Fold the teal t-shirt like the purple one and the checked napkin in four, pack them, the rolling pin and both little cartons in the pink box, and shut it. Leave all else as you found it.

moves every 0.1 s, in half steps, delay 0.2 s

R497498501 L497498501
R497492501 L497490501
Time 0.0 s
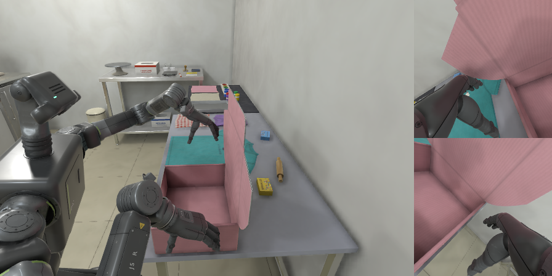C527 R490625348500600500597500525096t515488623i521606624m504606625r487607622l472604602e453611271 L497605456500600500403500475096t515512623i521394624m504394625r487393622l472396602e422592500

R496476500501500498500e497492505 L496476500501500498500e503500490
R496460500e493478508 L494458499e503492483
R496448500e492468510 L494448499e502480480
R496444500e498464512 L496444500e504474477
R500450500e497466510 L499450502e502472480
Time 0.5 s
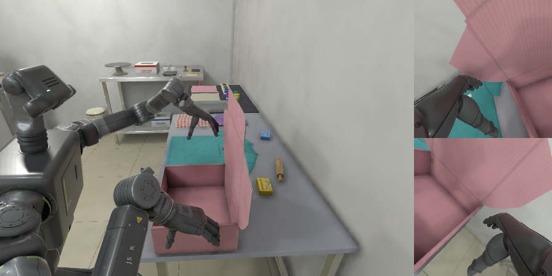C527 R490619348501600501597499525096t515488623i521606624m504606625r487607622l472604602e452609272 L496599456501600500403501474096t515512623i521394624m504394625r487393622l472396602e423591499

R500460500e492468507 L500462500e497474485
R499462502e490466506 L500464500e494472485
R497456501e492462507 L499456502e497468485
R497458501e493464505 L497458501e496470486
R499462502e494468506 L497464501e499474486
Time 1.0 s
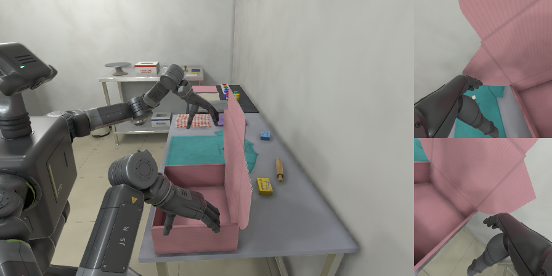C527 R490607348500600500597500525096t515488623i521606624m504606625r487607622l472604602e451599274 L496586456500600500403500475096t515512623i521394624m504394625r487393622l472396602e423583494

R499464502e493470508 L500466500e500478484
R500470500e490474506 L502470501e500482484
R500482500e491484504 L499484502e499492486
R499494502499500502500 L499496502499500502500e501504489
hold
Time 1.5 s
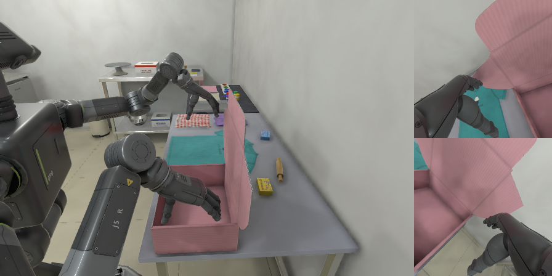C527 R490598347500600500597500525096t515488623i521606624m504606625r487607622l472604602e449590276 L497577456500600500403501474096t515512623i521394624m504394625r487393622l472396602e422576489

hold
hold
hold
B500501500
B500506498
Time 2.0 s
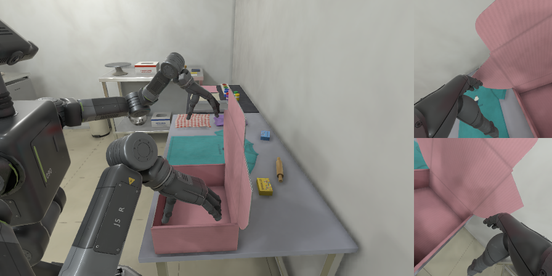C527 R490598348499600500597501525096t515488623i521606624m504606625r487607622l472604602e448590276 L497578457499600500403499475096t515512623i521394624m504394625r487393622l472396602e423577488

B500512496
B500520494
B499527493
B499533491
B500539489
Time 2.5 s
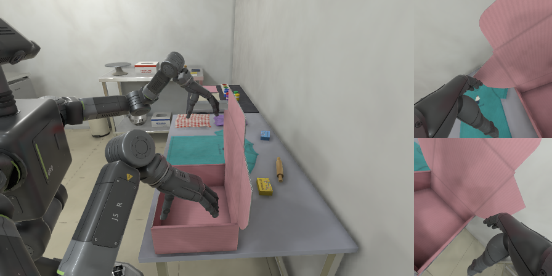C527 R488598351499600500597501524096t515488623i521606624m504606625r487607622l472604602e446590280 L496578460499600500403500476096t515512623i521394624m504394625r487393622l472396602e422577492

B500544487
B500550485
B500554484
B500559483
B500562483
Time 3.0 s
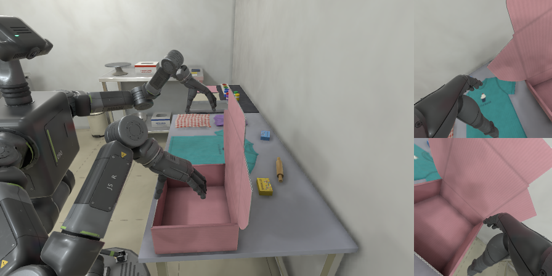C527 R481598369499600500598500519096t515488623i521606624m504606625r487607622l472604602e436590298 L494578477499600500402500480096t515512623i521394624m504394625r487393622l472396602e422577511

B500566481
B500567481
B500569480
B500570480
B500572479
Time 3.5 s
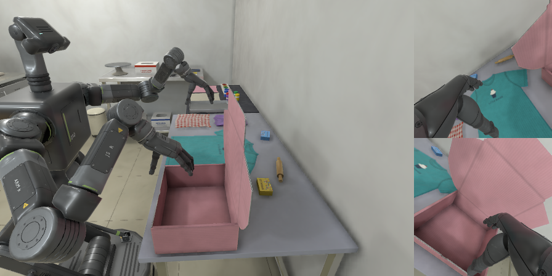C527 R471598396500600500599500513096t515488623i521606624m504606625r487607622l472604602e422590327 L492578503500600500401500487096t515512623i521394624m504394625r487393622l472396602e422577540

B499571479
B499570480
B500568481
B500565481
B500562482
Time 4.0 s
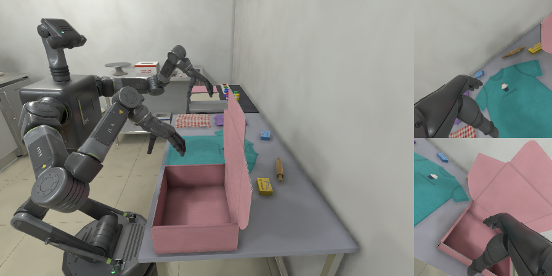C527 R463598425500600500600500505096t515488623i521606624m504606625r487607622l472604602e408590360 L492578530500600500400500495096t515512623i521394624m504394625r487393622l472396602e425576573

B500558483
B500554484
B500549486
B500543488
B500538489
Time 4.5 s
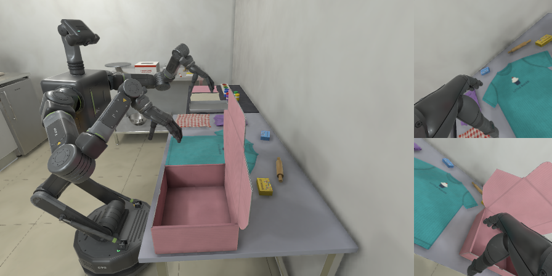C527 R458598450500600500600500498096t515488623i521606624m504606625r487607622l472604602e399590389 L494578553500600500400500501096t515512623i521394624m504394625r487393622l472396602e430577600

B500532491
B499526493
B499519495
B500512496
hold
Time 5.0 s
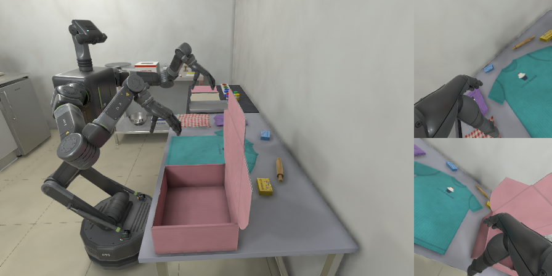C527 R456598464499600500600501495096t515488623i521606624m504606625r487607622l472604602e395590407 L495578566499600500400499505096t515512623i521394624m504394625r487393622l472396602e434577617

hold
hold
hold
hold
hold
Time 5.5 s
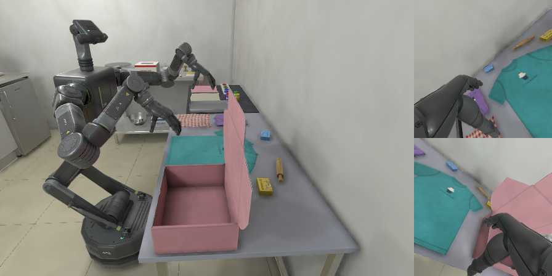C527 R456598464499600500600501494096t515488623i521606624m504606625r487607622l472604602e394590410 L496578566500600500400500505096t515512623i521394624m504394625r487393622l472396602e435576619

hold
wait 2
Lt500501500i500499500
Lt500506498i500493497m500496498r500499499
Lt500514493i500484491m500489494r500492496l500496497
Lt502520487i500479485m500481487r500484490l499489492
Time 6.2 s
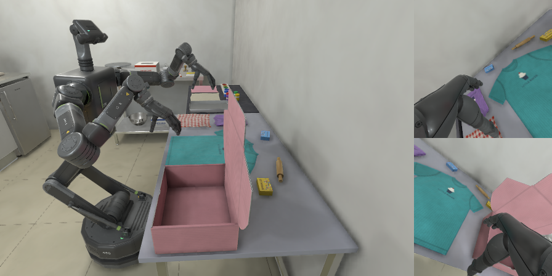C527 R456598465500600500600500495096t515488623i521606624m504606625r487607622l472604602e394590410 L495578566500600500400500505096t515512623i521394624m504394625r487393622l472396602e435576619

Lt502518486i500483487m500481486r500482488l498485488
Lt497510490i500490490m500488490r500489491l498485486
Lt498504495i500495494m500494494r500493494
Li500498497m500498498r500494495
Li500499499l499496496
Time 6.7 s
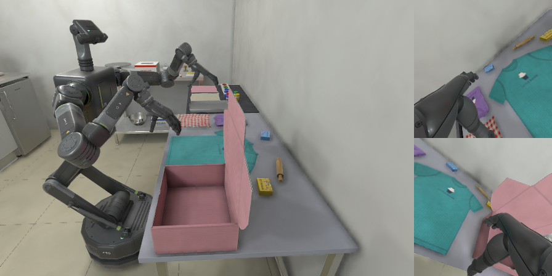C527 R456598465500600500600500495096t515488623i521606624m504606625r487607622l472604602e394590410 L495578566500600500400500505096t516535608i521372610m504372610r487375609l470381591e435576619

Rt500499500i500501500 Lr500498498
Rt500494498i500507497m500504498r500502499 Ll499496495
Rt500486493i500517490m500512493r500508496l500504497
Rt500481488i500521486m500519488r500514491l499511492
Rt501483487i500517487m500518486r500515489l499515488
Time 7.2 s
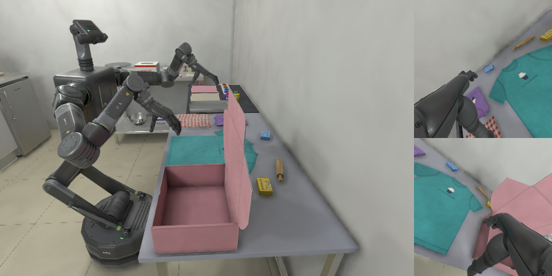C527 R456598465500600500600500495096t515486622i521607624m504607625r487607621l472604602e394590410 L495578566500600500400500505096t515536607i521370607m504370608r487369605l470376585e435576619

Rt499490491i500510490m500512490r500515488l498515486
Rt500495494i500505494r500511491
hold
Rm500501499l499504496
R507504504500498500500t500505505i500494505m500495504r500494505l501494506 L500508500500502500500t500496505i500505505m500505505r500505504l501504505
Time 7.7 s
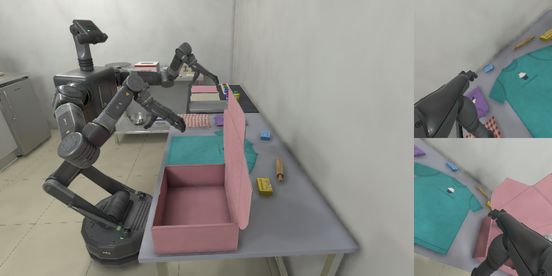C527 R456598465500600500600500495096t515465608i521629608m504629609r487628606l471620590e394590410 L495578566500600500400500505096t515536607i521370607m504370608r487369605l469375583e435576619

R524518511501492498500t500511509i500488510m500489509r500488510l501488510 L501530498498504499500t500489509i500511509m500510509r500511509l502508509
R545536518503488499500t500511509i500488510m500488510r500488510l501488510 L506554497497506498500t500488509i500513510m500512510r500512510l502509510
R562550525504484500500t500510507i500488509m500488509r500488509l501489508 L510572494496510500500t500490506i500514509m500513509r500512509l502510509
R571556528505480498500i500487508m500488508r500487508l501490507 L512584491496512500500i500513508m500513508r500512508l501511509
R574558528504480497500t500504502i500486507m500487506r500487506l500491506 L512588491497512498500t500496502i500512507m500513506r500513506l500511508
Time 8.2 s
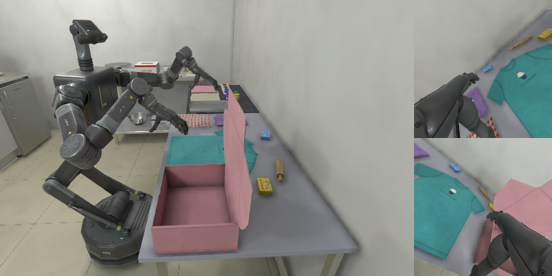C527 R461602467500600501600500500096t515473614i521620616m504621617r487620613l472610598e395592411 L496584566500600499400500508096t515527614i521380615m504379616r487379613l471382592e433581620

R574558528504480497500t500504502i500485505m500487504r500487503l500492504 L510588490497512498500t500497502i500511505m500513503r500513504l500510507
R572558527505480496500t500506503i500488502m500488501r500488501l500493503 L511586492494512499500t500495503i500512502m500512501r500512502l500509506
R574558528505480496500t500508504i500491500m500489500r500488500l500491503 L511588492494512499500t500493504i500510501m500511500r500511500l500507504
R574560528504480497500t500509504i500491500m500488500r500488500l500490502 L511588492495512497500t500492504i500510500m500512501r500512500l500505503
R576558528505480498500t500511503i500488500m500488500r500488500l500490500 L512588491497512498500t500489503i500512500m500513500r500511500l501507503e480536503
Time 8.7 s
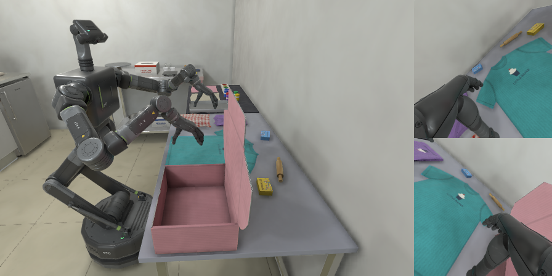C527 R481618474500600505598499518096t515482620i521598626m504601625r487600622l473594607e402600420 L500608563500600495402501519096t515518620i521400625m504400625r487399622l472398604e428595623

R574558528506480497500t500510502i500487500m500488500r500488500 L512586491497512498500t500488502i500512500m500512500r500512500l501509503
R570558526505482496500t500508501i500488500m500488500r500489500 L510586490496512500500i500511500m500512500r500512500l500509503
R559562521504484497500t500510500i500495500m500495500r500495500l499500499 L507584492496510500500t500490500i500505500m500505500r500505500l500508501
R543564517504488497500t500511500i500497500m500495500r500497500 L505580496497508498500t500488500i500505500m500504500r500504500l500506500
R523564508502494497500t500510500 L502574497t500488500l500504500
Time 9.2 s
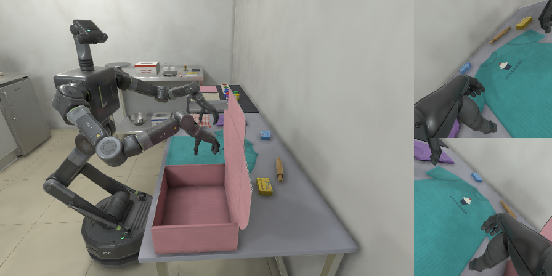C527 R501635481499600509593498536069t515497625i521580625m504582625r487581622l473580609e411604433 L504632560500600491405503530070t515503624i521418625m504419625r488418622l473411609e423605622

R507558504t500511500m500498500 L499562497t500488500l500504500
R500544500t500503500i500497500m500499500 L498546499i500505500m500503500r500501500
R498530499t501515499i500491499m500495499 L497532501t500499500i500501500m500501500l500501500
R498520499t500503500i501500500m499500500 L497520501t500499500i500501500r500501500l500502500
R497518501t500507499i500498500m500498500r500496500l500497500 L497516501t500497500i500498500m500499500l500501500
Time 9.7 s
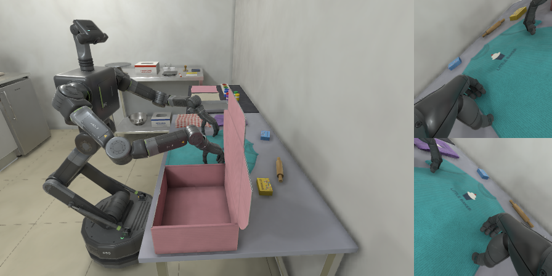C527 R508651483499599511591496541050t515512625i521577625m504577625r488578622l472579609e413609440 L505651559500599490406504534048t515486624i521424625m504423625r488422622l473419609e420612620

Rt500512498i500495499m500496499r500491500l500491500
Rt500511498m501496499r500491500 L500516500t501498500
Rt500506500i500497500m500497500l500494500
Rr500496500l500496500 Lt501497501
R498514499t499498501m500499501r500497500
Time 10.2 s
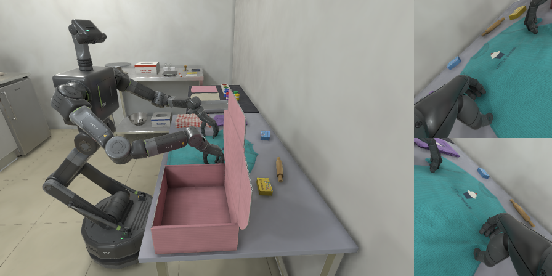C527 R508652483500599511591496541033t516523623i521569624m504572624r488570622l472572609e414609441 L505652559501599490406504534047t514485624i521423625m504423625r488423622l473421609e420613620

Rm500499501r500497500l500497500
Rt499498501i500499500m500498500 Lt501496500
Rt500506500i500495500m500496500r500498500 Lt501494500i500505500m500505500r500505500l500505500
Rt501520495i499488497m500493498l501499500 Lt500494500
Rt503534487i499481494m500489497r500498500l501498500 Li500505500m500505500r500505500l500505500
Rt503533486i499481493m500489497r500497500l500496500 Lt500499500i500505500m500505500r500505500l500505500
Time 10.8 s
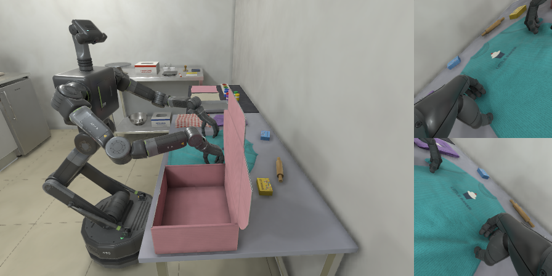C527 R508652483500599511591495541029t516524623i521567625m504569625r488565622l472567609e414609441 L505652559500599490406504534045t515484625i521424625m504424625r488424622l473422609e420612620

Rt502521490i500486495m500491498r500496500l500495500 Li500505500m500505500r500505500l500505500
Ri500484494m501492498r500496500l500495500 Li500506500m500505500r500505500l500505500
Rt502520489i500482493m501491498r500496501l500495500 Li500506500m500505500r500505500l500505500
Rt502521489i499481493m500491498r500496501l500496500 Li500506500m500505500r500505500l500505500
Ri498481493m500490498l500497500 Li500506500m500505500r500505500l500505500
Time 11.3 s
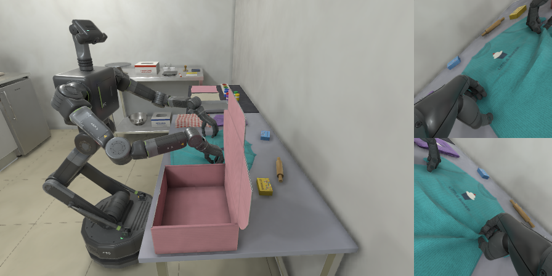C527 R508653484501599511591494541000t517545619i521558623m504559622r488559621l472561609e413610441 L505652559500599490406504534037t515485625i521433626m504432625r488432622l472430609e420612619

Rt502523488i497480492m500490497r500497500l500497500 Li500506500m500505500r500505500l500505500
Rt502524487i497479491m501490497l500497500 Li500506500m500505500r500505500l500505500
Ri498478491m501490497r500498500l500497500 Li500506500m500505500r500505500l500505500
Rt503525486m501489496r500498501l500497500 Li500506500m500505500r500505500l500505500
Rt502526485i496478490 Li500507499m500505500r500505500l500505500
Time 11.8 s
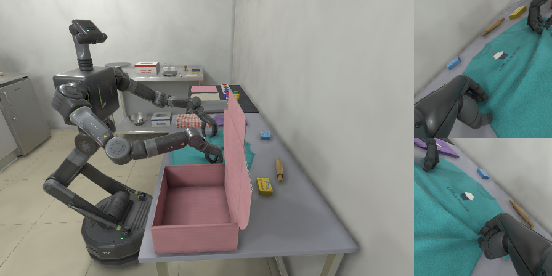C527 R508652484501599511591494541000t517545620i522557625m504556623r488553621l472556609e413610441 L505652559500599490406504534029t515485625i521442626m504439625r488440622l472438609e420612619

Rt502527485i496477490m500489496r500498500l500498500 Li500507499m500505500r500506500l500505500
Li500506499m500505500r500506500l500506500
Rt503528484i497477489 Lm499505500r500506500l501506500
Rt503529484i497476489m501489496r500498500l501498500 Lm499505500
Lm500505500
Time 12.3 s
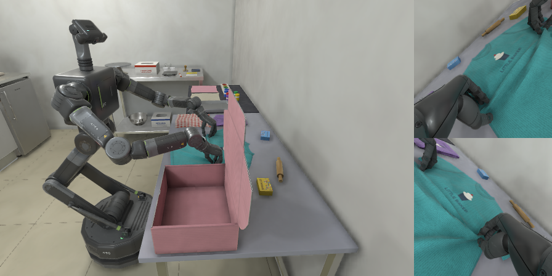C527 R508652484501599511591494541000t517544621i522556626m503554624r488550621l472552609e413610441 L505652559501599490406504534021t514485625i521451625m505446625r487449622l472447609e420613619

Rt504529483i498475488m502489495 Lt501486499i500502500m500501500
Rt504530483m502489495l500499500 Lt503469493i499509495m501504497
Ri497474488m502489495 Lt504456485i498517491m501508495
Lt504461482i497516491m501510495
Ri497474488 Lt504464483
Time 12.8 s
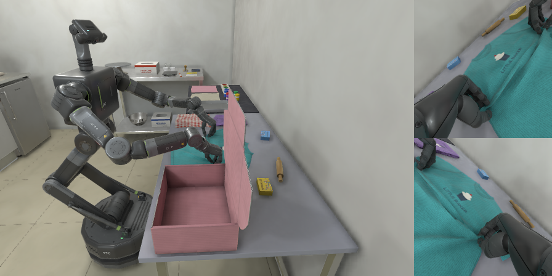C527 R508652484501599511591494541000t517545621i521556626m504553624r488548621l473550609e413610441 L505652559500599490406504534003t516473623i521458622m504452624r488453622l473451609e420613619

R497498498t503530482m500488495r499499500l500499500 L498496503500498500500t505463482i497519489m501508496
R498462499498498503500 L496460503500496500500t505462482
R500442500r500499500 L497442501500496500500
R500454500500498500500t503531481i497473487 L496456500t505462481m502507496
R496486500
